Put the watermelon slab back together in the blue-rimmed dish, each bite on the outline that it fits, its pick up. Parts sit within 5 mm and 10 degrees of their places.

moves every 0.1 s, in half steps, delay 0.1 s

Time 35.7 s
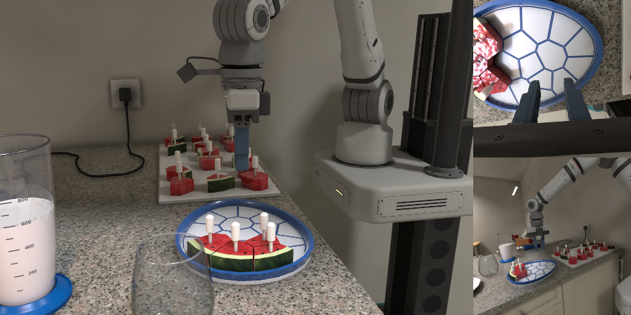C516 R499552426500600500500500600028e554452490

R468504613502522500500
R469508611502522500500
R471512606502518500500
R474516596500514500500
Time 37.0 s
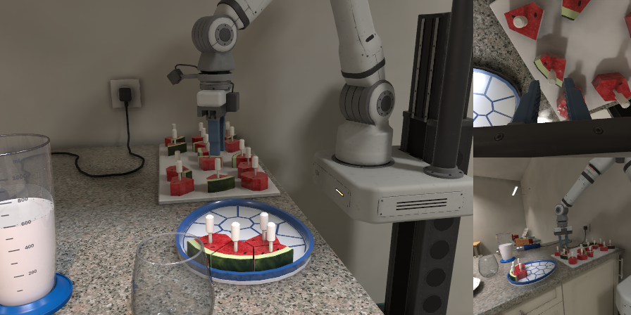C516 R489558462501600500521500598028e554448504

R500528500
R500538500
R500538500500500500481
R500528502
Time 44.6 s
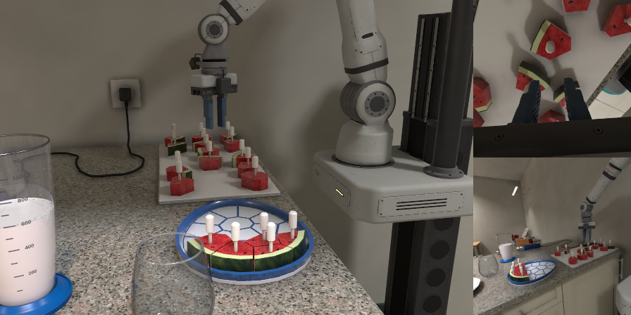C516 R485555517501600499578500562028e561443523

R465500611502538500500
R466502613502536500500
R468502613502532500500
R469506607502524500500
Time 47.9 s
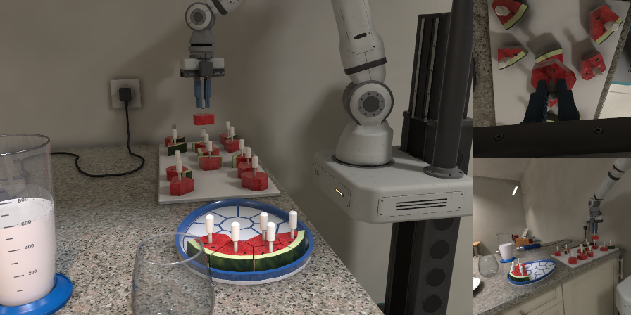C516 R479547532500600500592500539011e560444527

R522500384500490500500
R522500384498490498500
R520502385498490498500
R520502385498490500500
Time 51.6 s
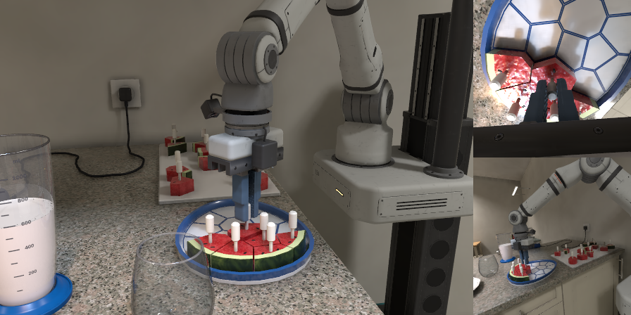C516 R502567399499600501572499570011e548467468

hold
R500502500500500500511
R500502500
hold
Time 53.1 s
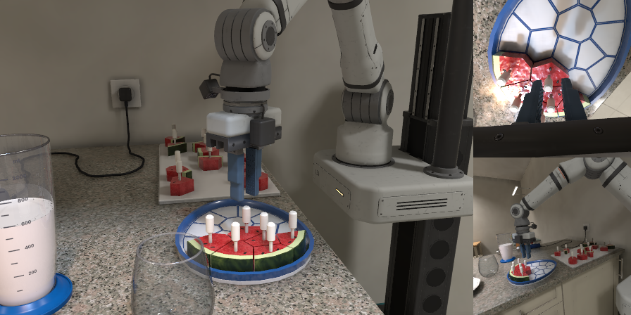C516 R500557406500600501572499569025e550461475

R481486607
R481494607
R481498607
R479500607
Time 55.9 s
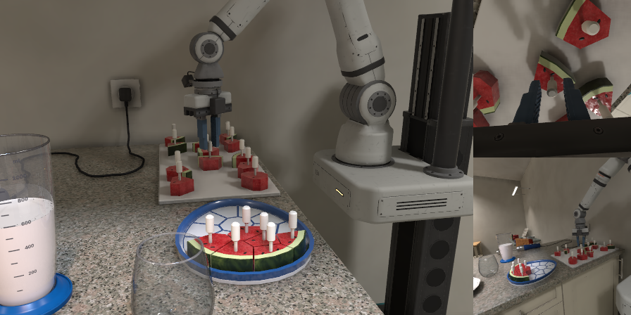C516 R483566500501600500573499568017e551447516

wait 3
R500502500500500500497
hold
hold
R500482498
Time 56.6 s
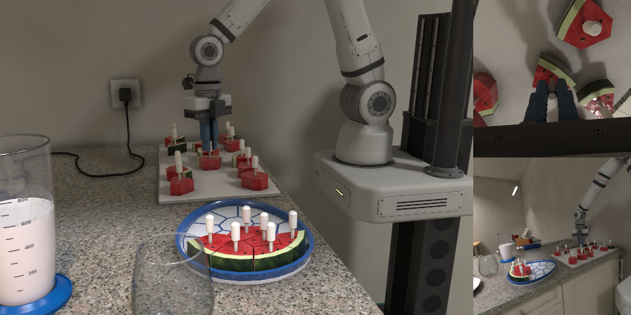C516 R483567500501600500573499568011e551447516

R501460494500498500500
R501436478500488502500
R501424460500476502500
R499434444500468500500
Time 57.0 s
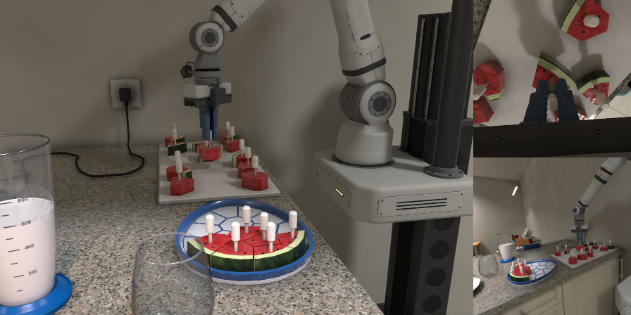C516 R483555496500600500567500574011e558445517

R500454436500464498500
R500472432500462498500
R499480430500462500500
R501488429500462500500
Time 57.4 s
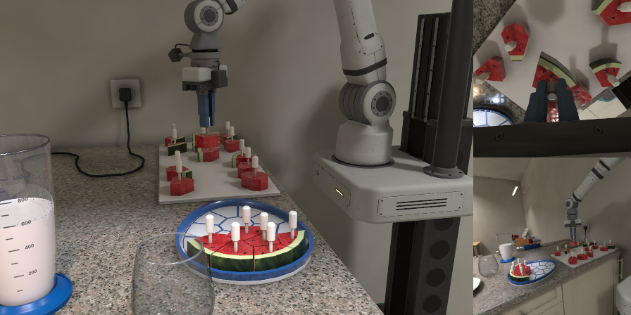C516 R483548482501600501544499590011e558445513

R499492428498462500500
R499498428498462500500
R499498428500462500500
R501500427500460500500
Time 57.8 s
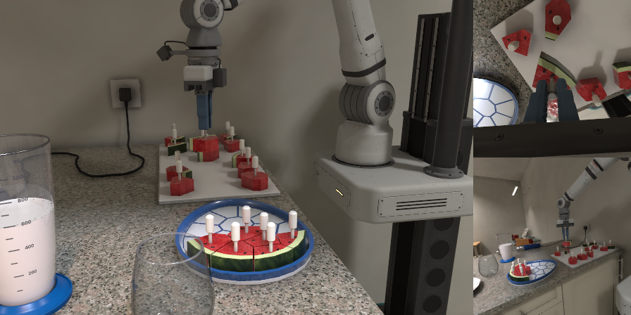C516 R483547466501600501518499598011e555447507

R499500428500462500500
R499500428500462500500
R499498428500462500500
R501500427498462500500
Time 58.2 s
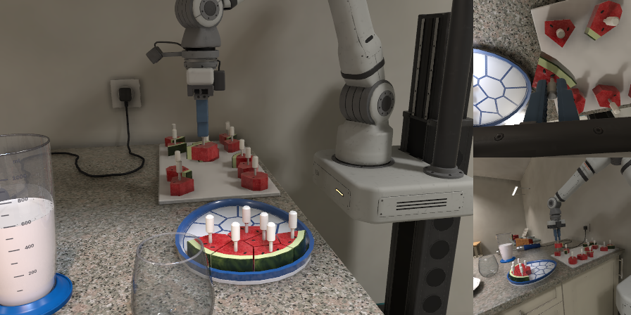C516 R483547451501600501490499599011e551450500

R501500427498462500500
R499500428500462500500
R499500428500462500500
R501502427500462500500
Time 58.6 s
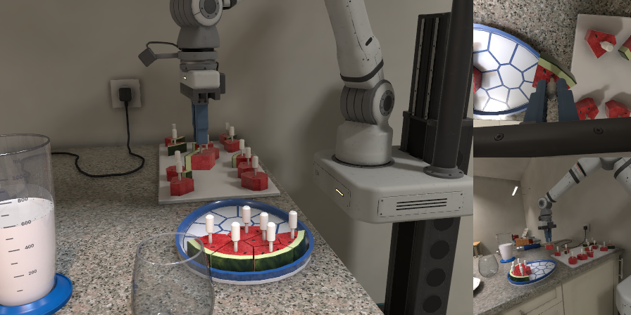C516 R482547437500600501466499594011e549453494

R501502429498462500500
R499504428498462500500
R499506428500462500500
R499512428500462500500
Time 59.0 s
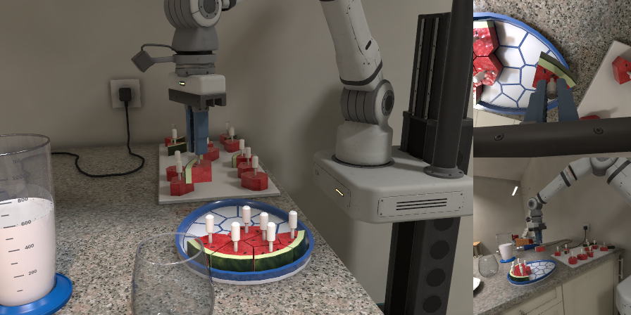C516 R482548420500600501438499579011e544460483

R501518425500462500500
R501530425500466500500
R499540430500472500500
R500542452498484500500
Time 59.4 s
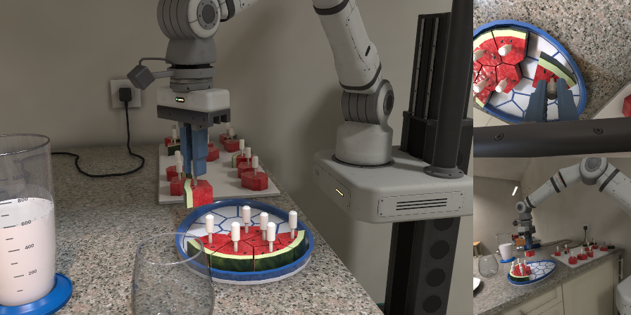C516 R482554405500600502421499561011e540469472

R499534478498494500500
R501518494
hold
hold
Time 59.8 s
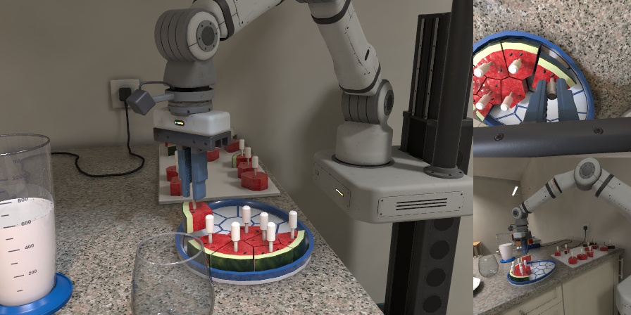C516 R482559402500600501419500559011e539472469

R500498502
hold
hold
R500506500
R500512500
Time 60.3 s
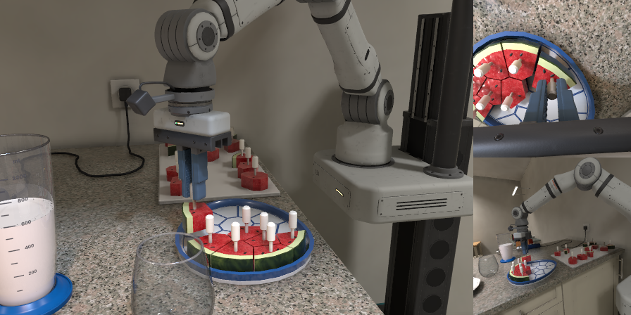C516 R482559402500600501419500559011e539472469

R500524498
R500530498
R501530496
R501524496
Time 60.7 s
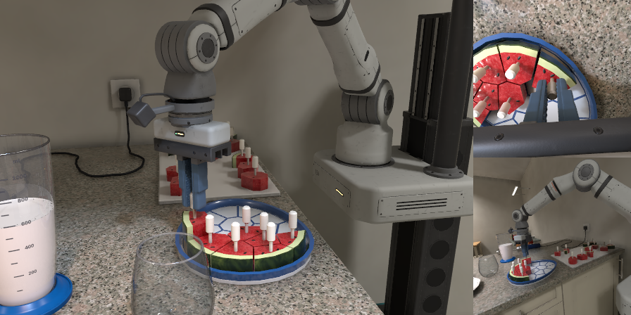C516 R482563401500600501419500559011e538473468

R500516498
R500510500
hold
R502502502500500502511
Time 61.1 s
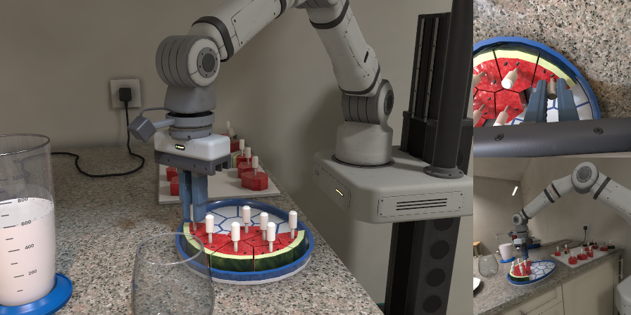C516 R482567401500600501419500559011e538474467

R500502500
R500500500
hold
hold
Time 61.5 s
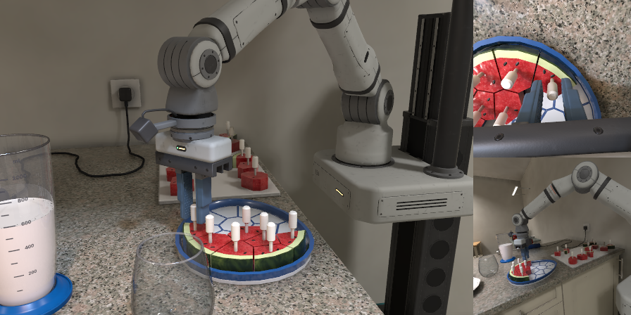C516 R482567401499600501419499559022e538474467

hold
R500474504
R503450512500502500500
R513438543500508500500
R522448578500516498506
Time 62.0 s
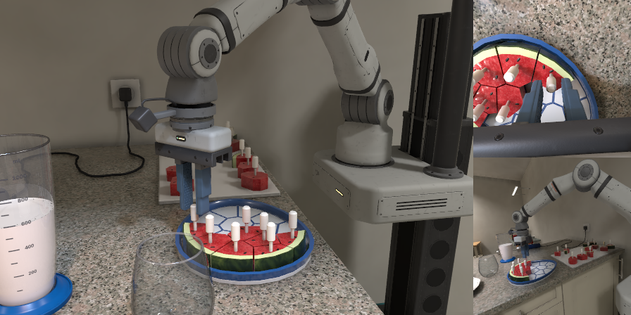C516 R483561403499600501420499560022e540469471

R529466601500522498500
R530486611500526500500
R532498611500528500500
R532498613500530500500
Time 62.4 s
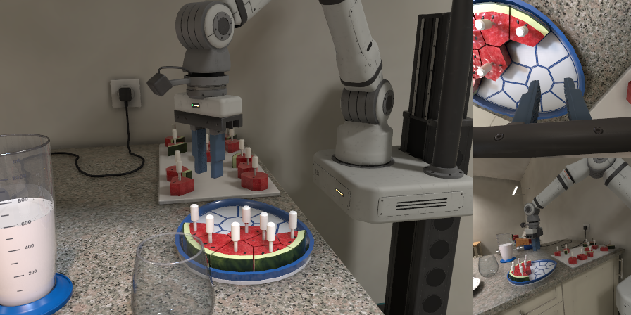C516 R489555424500600501431499572028e548456487

R532498613500528498500
R532500613502528498500
R530500611502528498500
R530500611502528500500
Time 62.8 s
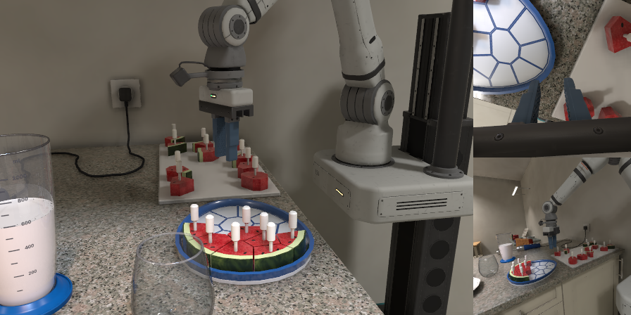C516 R495555448501600500448500585028e557448501

R532502613500528500500
R532502613500528500500
R529504605502524500500
R526508594502518500500
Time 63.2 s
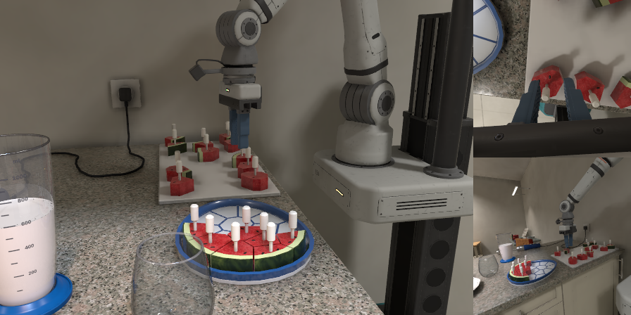C516 R501555468500600499464501593028e565444511

R519512570
R512512545
R504508520502500500500
hold
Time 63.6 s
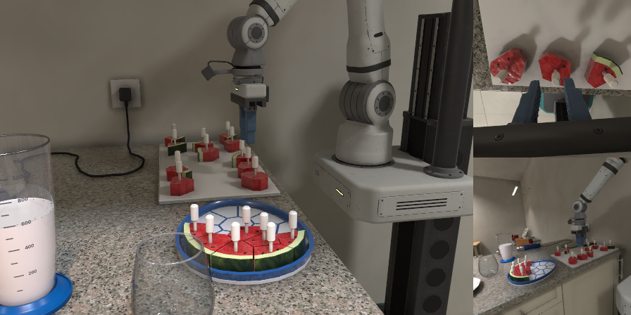C516 R506558484501600500471500596028e571442518

R500500500
hold
R500502500
R500514500
R500528500
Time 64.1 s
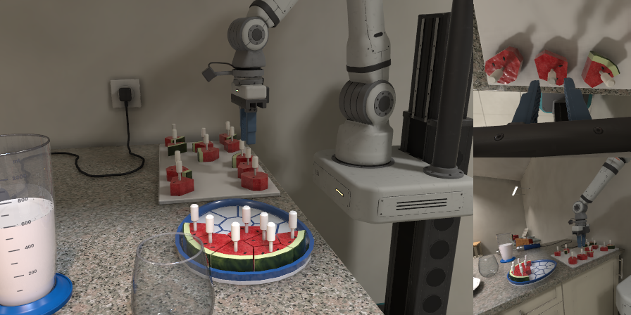C516 R506558484501600500471500596028e570442517

R500538500
R500538500500500500481
R500526500
R500512500
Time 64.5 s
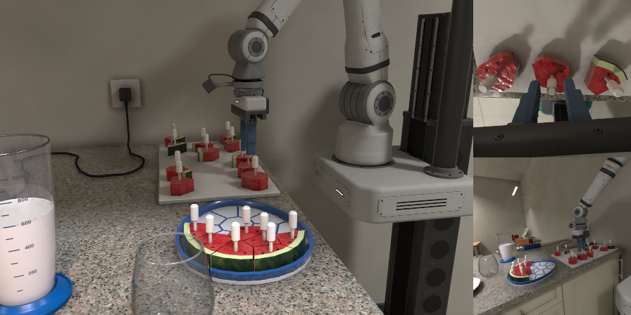C516 R506566484501600500471500596028e565443515

hold
R500500500
R500500500
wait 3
R500482500
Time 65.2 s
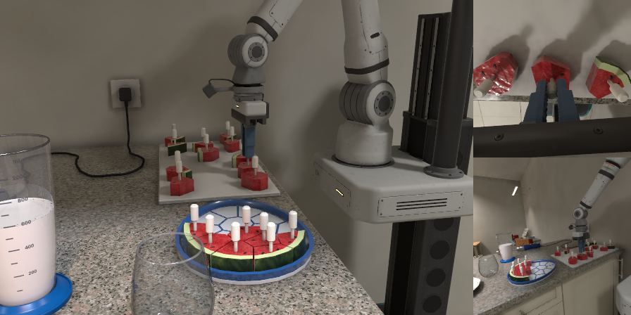C516 R506567484501600500471500596011e565443515

R500460498
R499430490500496500500
R497414478500490500500
R492424449500484500500
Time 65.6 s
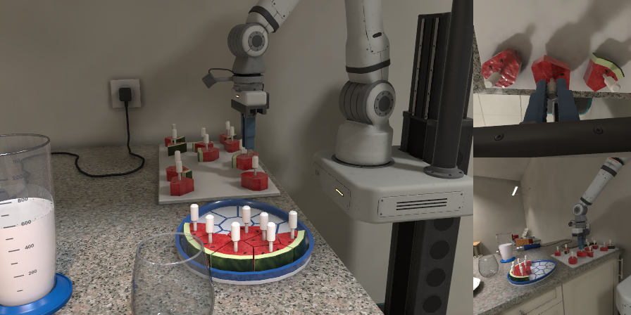C516 R506556483500600500469500595011e572442518

R488446421500480500500
R484474399500478500500
R483492393500476500500
R483500391500476500500
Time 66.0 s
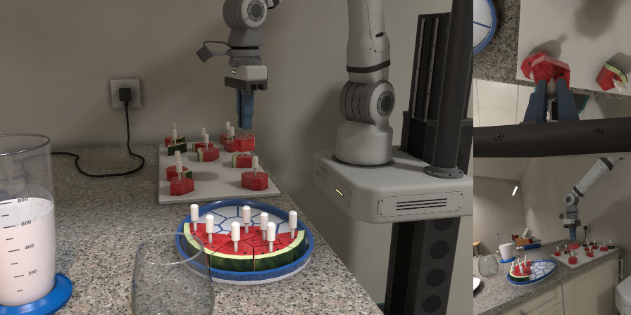C516 R503547466500600501456499590011e568443512

R480502390500478500500
R480502390498478500500
R483502391498476500500
R483502391498476500500
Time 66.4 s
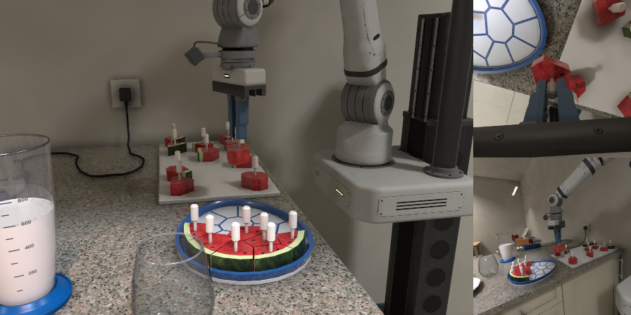C516 R499547443500600501441499581011e558448498

R483506391498478500500
R481514392500478500500
R483522395500478500500
R484534405498482500500
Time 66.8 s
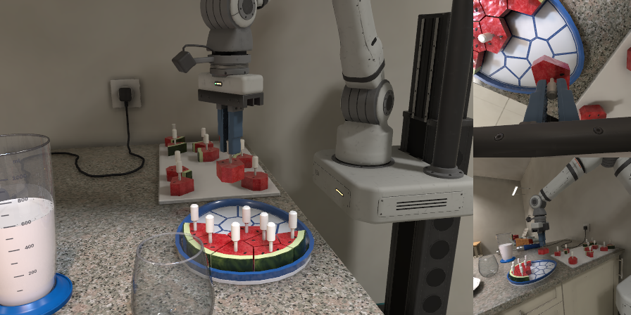C516 R495549420500600501429499570011e550457483

R487542425498488500500
R492542453498494500500
R497534478
R500518496
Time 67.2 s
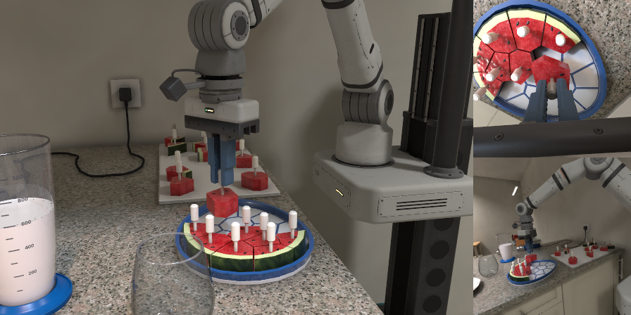C516 R493557406500600501423500564011e546464474

hold
hold
hold
R500504500
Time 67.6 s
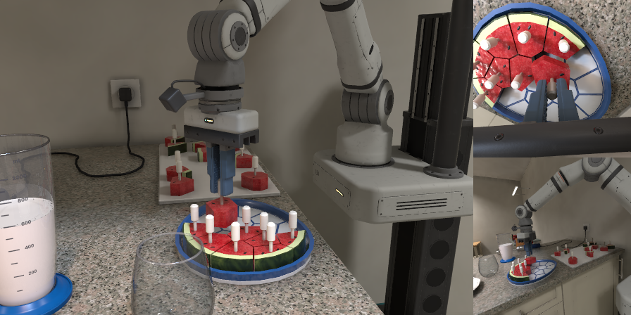C516 R492559406500600500423500564011e546464474

R500512500
R500524498
R502532498
R501530496
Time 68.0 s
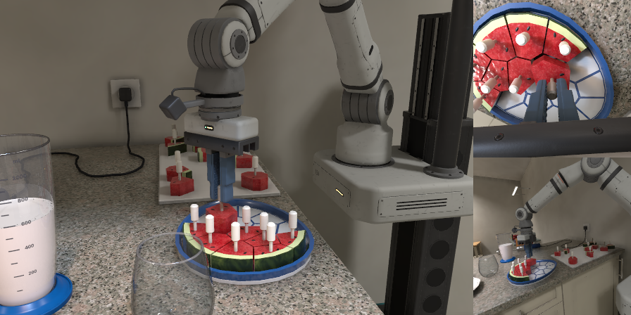C516 R492562406500600500424500564011e545465473

R500524496
R500516498
R500510500
R500504500
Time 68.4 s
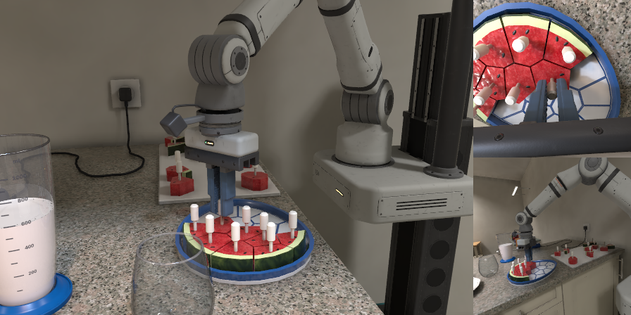C516 R492567405500600500423500564011e544467471

R500502500500500500511
hold
hold
hold
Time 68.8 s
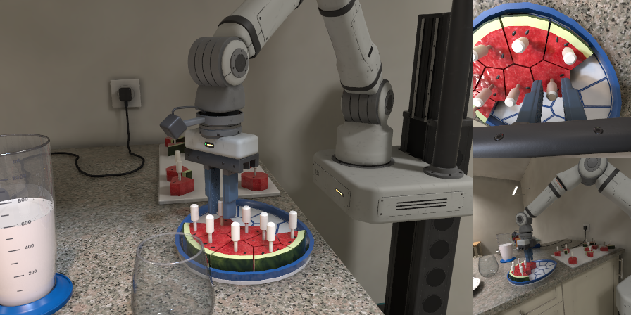C516 R492568405500600500423500564022e544467471

hold
hold
R500470500
R499442506
R490432533500504502500
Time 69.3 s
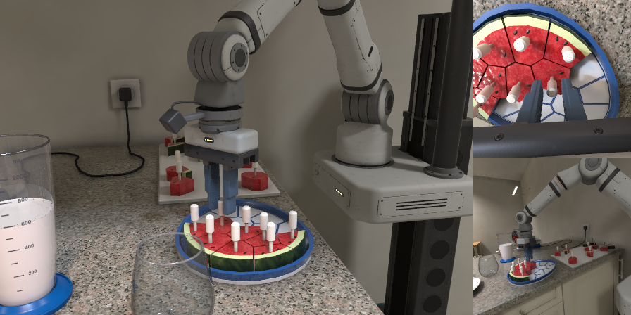C516 R492564405500600500423500564022e544467471

R478442563500512500506
R468460587500520500500
R464478597500526500500
R464492601500530500500
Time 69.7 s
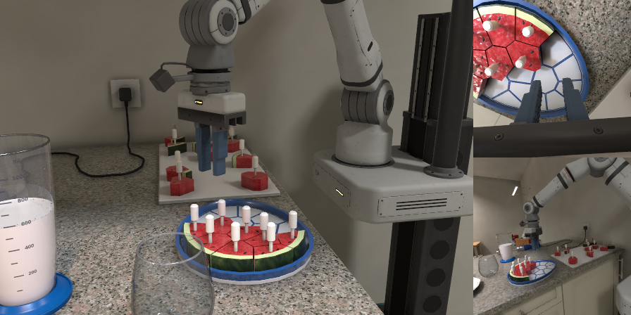C516 R487553419500600500431500572028e546460481

R462496603500532498500
R462498603502532498500
R462500601502530500500
R462502601502530500500
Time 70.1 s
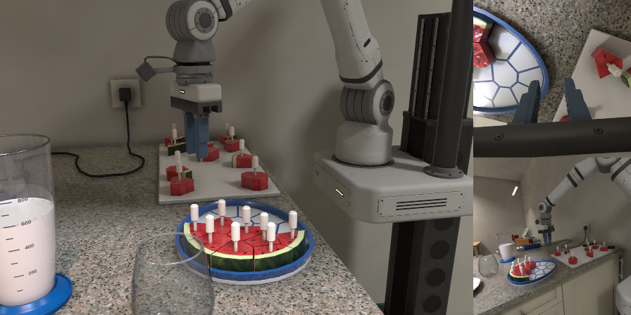C516 R479553443501600500451500587028e546454494

R462502603500532500500
R462504601500532500500
R464506599500530500500
R467512593502524500500
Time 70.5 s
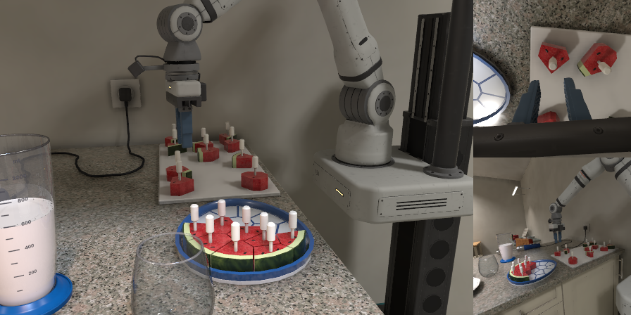C516 R472553462501600499470501595028e545452501

R470518582502518500500
R479520557
R488520532500504502500
R498512512
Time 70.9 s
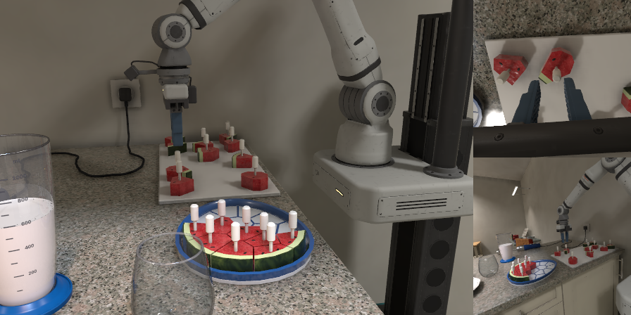C516 R467557477501600500480501598028e541452507

R500504504
R500500500
hold
R500502498
R502514500
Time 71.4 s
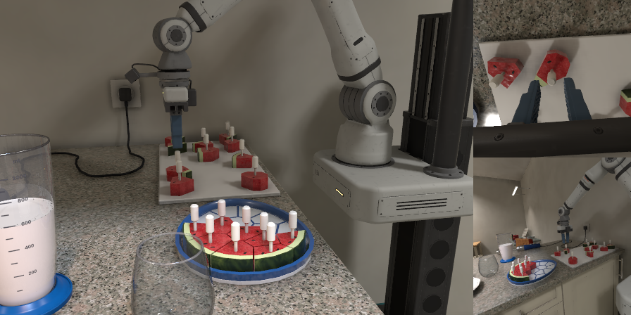C516 R466558478500600500481500598028e541452507

R500528500
R500536500
R500536500500500500481
R500526500
